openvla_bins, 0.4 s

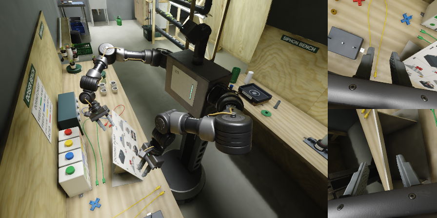R -331 105 1023, 48 83 27, -87 47 13, 50. L -95 275 759, -45 82 36, -56 -57 60, 29. Base. Camera 1071, 6 -75 -66

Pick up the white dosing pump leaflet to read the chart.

145 157 137 128 129 129 116 128 128 128 128 128 128 67 128 128 128
